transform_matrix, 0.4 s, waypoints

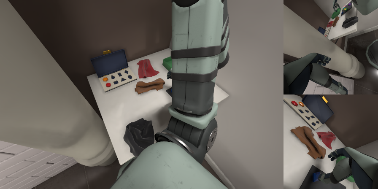R 268 -468 102, 1 0 -100, 90 -44 0, 52, tips 13 7 104, 20 72 106, 6 72 106, -9 34 55. L 269 329 165, 1 0 -100, -58 82 -1, 81, tips 13 10 103, 18 -89 104, 3 -90 105, -11 -90 102. Base. Head -46 54. Camera 102 -52 551, 41 -42 -81, -72 -70 0
right matrix: 0.442 0.897 0.005 0.268 0.897 -0.442 0.003 -0.468 0.005 0.003 -1.000 0.102; gripper: 0.052; thumb: 0.013 0.007 0.104; index: 0.020 0.072 0.106; middle: 0.006 0.072 0.106; ring: -0.009 0.034 0.055
left matrix: -0.817 -0.577 0.007 0.269 -0.577 0.817 -0.004 0.329 -0.003 -0.007 -1.000 0.165; gripper: 0.081; thumb: 0.013 0.010 0.103; index: 0.018 -0.089 0.104; middle: 0.003 -0.090 0.105; ring: -0.011 -0.090 0.102
base: 0.000 0.000 0.000
head: -0.798 0.948

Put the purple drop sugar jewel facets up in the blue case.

right matrix: 0.657 0.754 0.003 0.137 0.754 -0.657 0.008 -0.548 0.008 -0.003 -1.000 0.055; gripper: 0.053
left matrix: -0.816 -0.577 0.007 0.269 -0.577 0.816 -0.004 0.328 -0.003 -0.007 -1.000 0.165
